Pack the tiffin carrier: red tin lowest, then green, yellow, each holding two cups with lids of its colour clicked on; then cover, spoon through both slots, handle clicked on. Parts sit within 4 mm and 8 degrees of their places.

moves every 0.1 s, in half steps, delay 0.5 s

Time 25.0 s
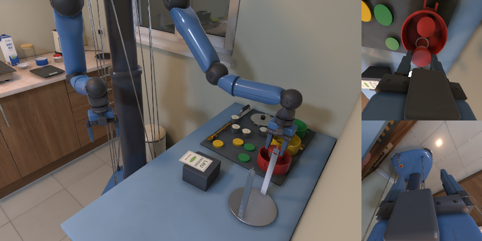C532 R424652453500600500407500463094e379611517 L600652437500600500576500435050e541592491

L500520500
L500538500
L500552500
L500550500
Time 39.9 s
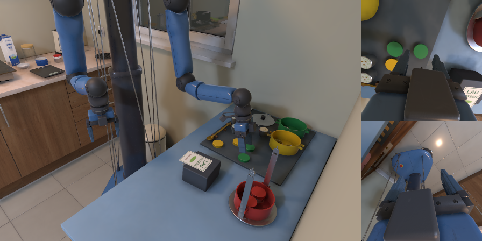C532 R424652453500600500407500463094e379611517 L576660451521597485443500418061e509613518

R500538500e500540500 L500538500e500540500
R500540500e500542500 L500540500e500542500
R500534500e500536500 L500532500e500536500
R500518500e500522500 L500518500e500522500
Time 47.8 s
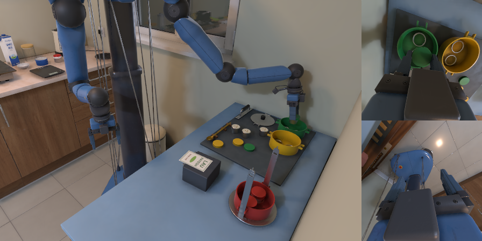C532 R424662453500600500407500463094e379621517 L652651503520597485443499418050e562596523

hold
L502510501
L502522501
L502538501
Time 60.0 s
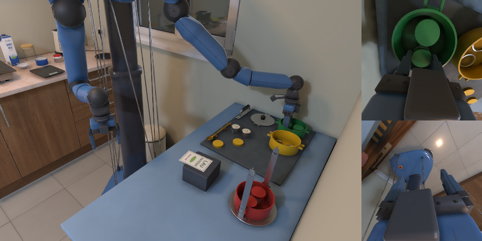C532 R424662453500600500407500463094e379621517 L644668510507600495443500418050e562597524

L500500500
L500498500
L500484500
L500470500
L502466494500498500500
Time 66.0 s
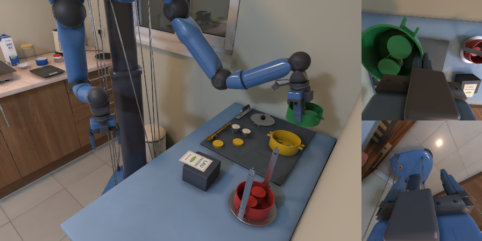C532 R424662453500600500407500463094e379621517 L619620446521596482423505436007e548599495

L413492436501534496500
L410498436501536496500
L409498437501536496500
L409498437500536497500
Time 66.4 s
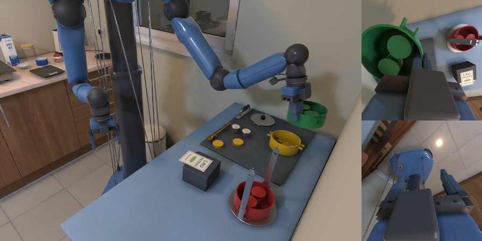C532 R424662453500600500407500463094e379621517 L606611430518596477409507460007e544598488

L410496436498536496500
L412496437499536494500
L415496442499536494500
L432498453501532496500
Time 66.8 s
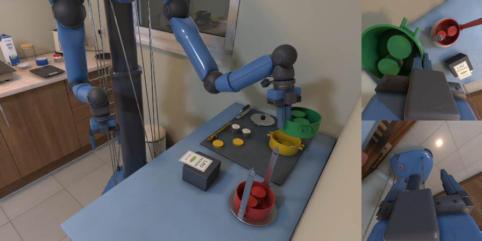C532 R424662453500600500407500463094e379621517 L587610415514596474402510486007e536599482

L451498466501526496500
L462500474500516497500
L468502479498508499500
L480506487
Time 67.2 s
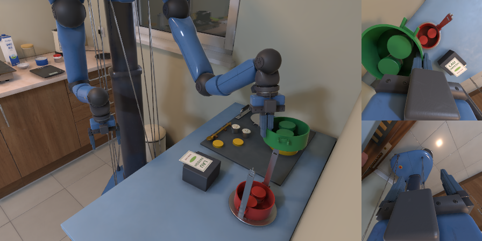C532 R424662453500600500407500463094e379621517 L567610401508595471402513513007e528598476

L491510495
L497508500
L500502500
hold
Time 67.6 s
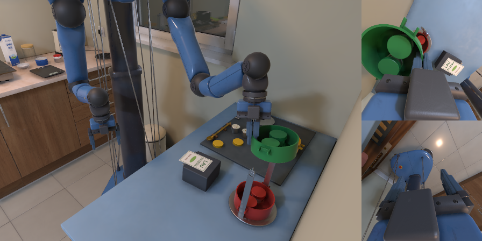C532 R424662453500600500407500463094e379621517 L557611393505595470406514529007e524597472

hold
L499498502500500497500
hold
hold
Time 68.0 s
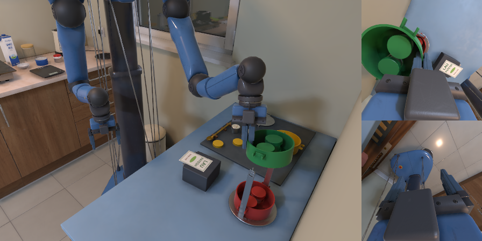C532 R424662453500600500407500463094e379621517 L554613392505595470406514530007e523597473

L500496500498500499500
hold
L502498504500502500500
L502502507503506500500
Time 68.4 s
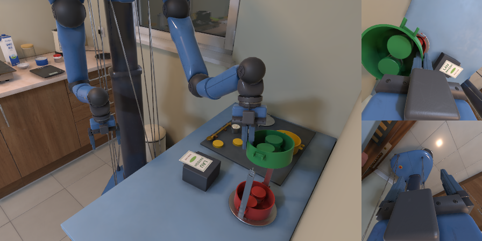C532 R424662453500600500407500463094e379621517 L554613392505595470406515530007e523597473

L501510506504506501500
L499518504506502505500
L499524504511500509500
L499530504512500510500
L497532503509500508500
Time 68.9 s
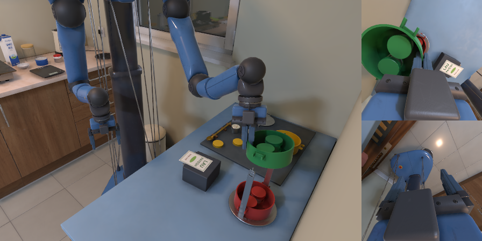C532 R424662453500600500407500463094e379621517 L555614392504595471406514532007e523597473

L499530502
L500528500
L499530502
L499542502
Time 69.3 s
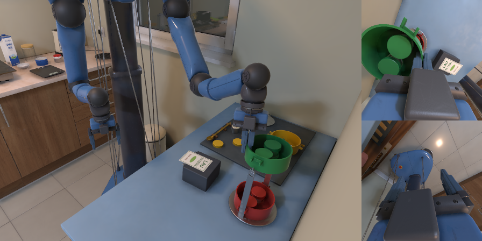C532 R424662453500600500407500463094e379621517 L555620393497597478406505534007e525596472

L499568502
L497590500
L497610500
L496624502
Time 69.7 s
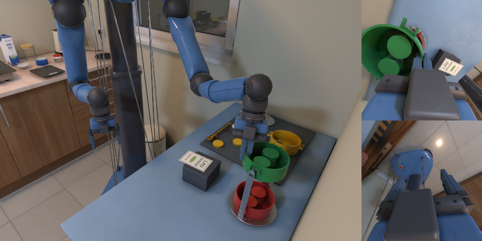C532 R424662453500600500407500463094e379621517 L555626393496598479406503534007e525597473

L501584496
L498550499
L500528500
L502516501498502499500
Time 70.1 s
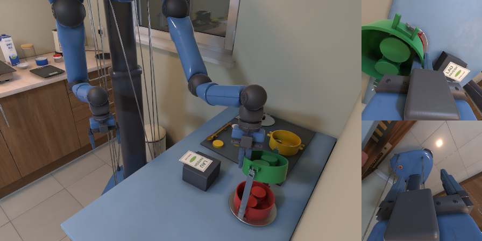C532 R423662454500600500407500463094e379621517 L554642394497598479406505535007e523600476

hold
L500502500
hold
hold
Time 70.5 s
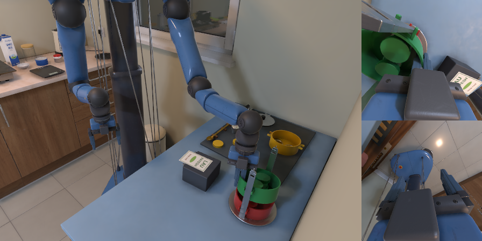C532 R424662453500600500407500463094e379621517 L554656393496598480406503534007e522602477

L500496500503502497500
L502498501507502495500
L500502503511502496500
L502504504514502496500
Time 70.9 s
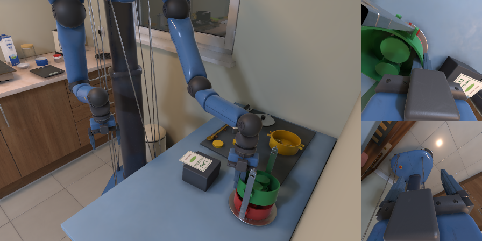C532 R424662453500600500407500463094e379621517 L554658393496598480406503534007e522602477

L502504504512500494500
L502502504513500493500
L502504504515502494500
L500504503512500494500
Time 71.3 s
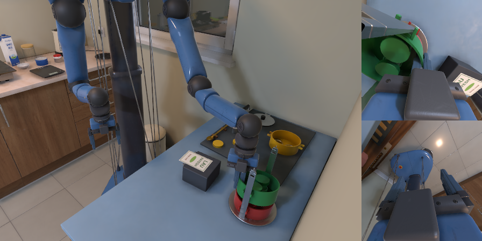C532 R424662453500600500407500463094e379621517 L554658394497599485406502534007e523600475

L500506503508500496500
L500508503
L502504501501500498500
hold
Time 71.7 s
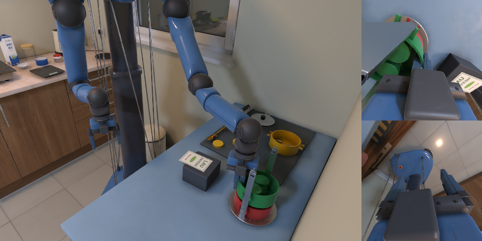C532 R424662453500600500407500463094e379621517 L555660395500600496406501535007e523595470

hold
L500502500500500500510
L500502500500500500508
hold
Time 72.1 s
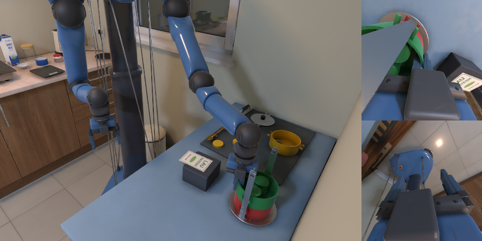C532 R424662453500600500407500463094e379621517 L555661395501600500406501535007e523592468

hold
hold
hold
L499496502
L499482502
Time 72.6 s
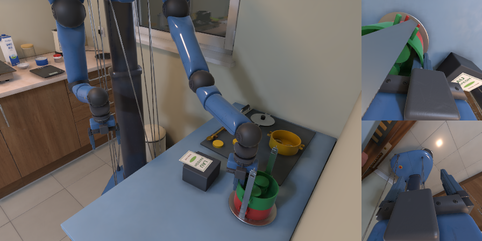C532 R424662453500600500407500463094e379621517 L555661395501600500406501534007e523592468

L500464500
L501436498
L502416501
L500426510
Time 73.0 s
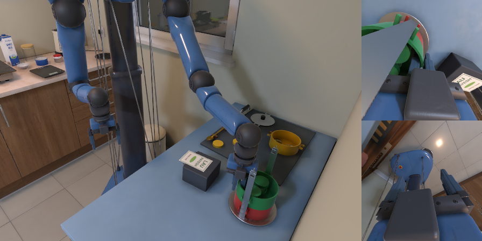C532 R424662453500600500407500463094e379621517 L555661395501600500406501534015e523592468

L499450517
L498478524500496500500
L498496532500492500506
L497508542498482499500
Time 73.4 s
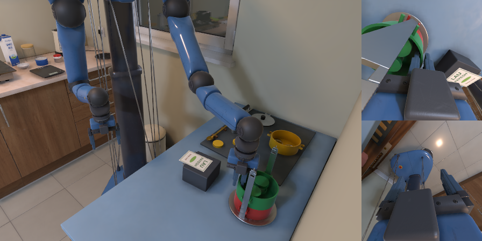C532 R424662453500600500407500463094e379621517 L555651395501600500406501535015e523593469

L498512550496472499512
L496522566496466499500
L494528577496462499506
L495532586494462501500
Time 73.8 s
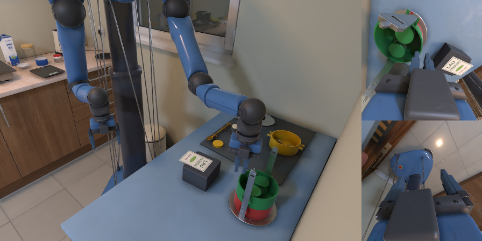C532 R424662453500600500407500463094e379621517 L554642399501600500405501533015e522598472

L495534586494464501505
L497534587496462499500
L495534586494462498506
L495534586494464498500
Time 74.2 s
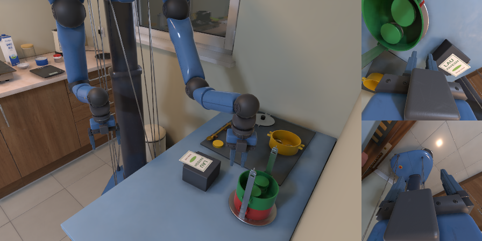C532 R424662453500600500407500463094e379621517 L554646412503600497401503511033e518609485

L495534589496464499505
L495534589496462499500
L497534587496462499506
L497534587496464499500
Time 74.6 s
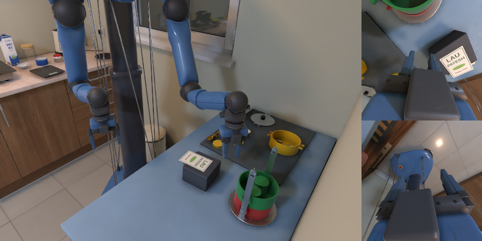C532 R424662453500600500407500463094e379621517 L552653431505600493402503482044e512619504

L497534587494464501505
L495534586494464498500
L495530580494466498500
L497522562496474499500
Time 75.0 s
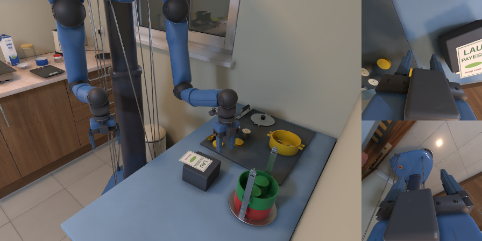C532 R424662453500600500407500463094e379621517 L551660450508599491411503455055e503625522

L499516540498484499500
L499508517500492500500
L500502503500498500503
L501500498
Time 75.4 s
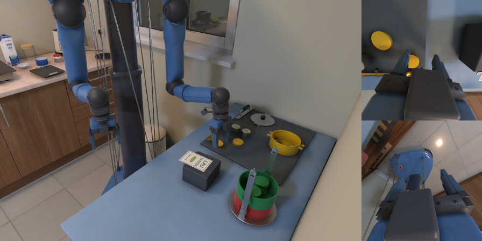C532 R424662453500600500407500463094e379621517 L550668469512599489427501432060e492625538

hold
hold
hold
L500508500
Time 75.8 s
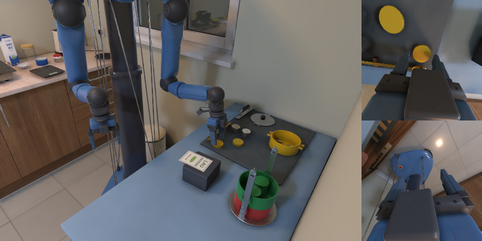C532 R424662453500600500407500463094e379621517 L550671476513598488435499424060e488625541

L500516500
L500518500
L501516498
L500510500
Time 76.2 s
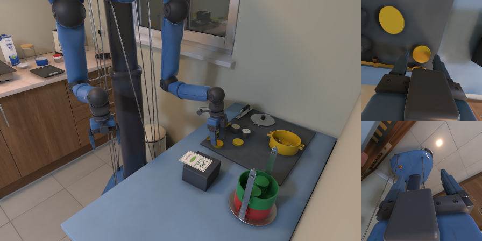C532 R424662453500600500407500463094e379621517 L550671476513598488434500425063e488625541

hold
hold
L500500500500500500478
hold
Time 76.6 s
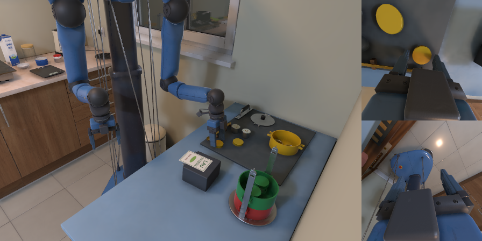C532 R424662453500600500407500463094e379621517 L550674476513598488434500425063e488625541

hold
hold
hold
hold
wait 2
